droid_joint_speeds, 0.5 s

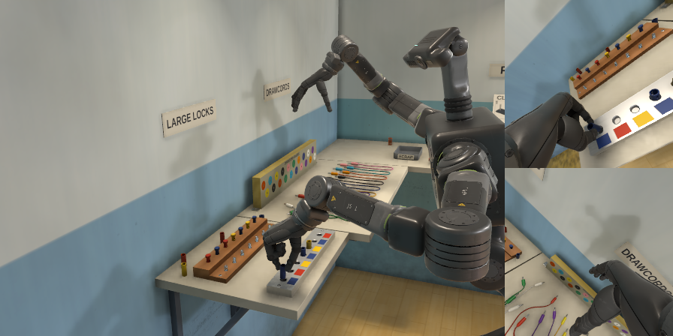R joints 118 60 -64 106 -96 102 -137, 480 -293 325, 0 0 -100, 100 0 0, 96, tips 15 -12 123, 21 106 124, 4 106 125, -13 107 122, -28 104 102. L joints 70 83 -63 128 61 -61 42, 451 323 56, 2 0 -100, -99 14 -2, 2, tips 15 -34 124, 16 -57 125, 7 -45 63, -10 -42 56, -22 -42 51. Torso joints 178. Base. Camera 224 1294 583, 28 -92 -28, -96 -28 -4

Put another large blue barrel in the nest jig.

[0.00, 0.00, 0.00, 0.00, 0.00, 0.00, 0.00, 0.00, 0.000, 0.000, 0.000, 0.000, 0.000, 0.000, 0.000, 0.000, 0.000, 0.000, 0.000, 0.000, 0.000, 0.000, 0.000, 0.00, -0.06, -0.01, -0.04, 0.01, -0.09, -0.03, 0.99, 0.000, 0.000, 0.000, 0.000, 0.000, 0.000, 0.000, 0.000, 0.000, 0.000, 0.000, 0.000, 0.000, 0.000, 0.000, 0.000, 0.000, 0.000, 0.000]
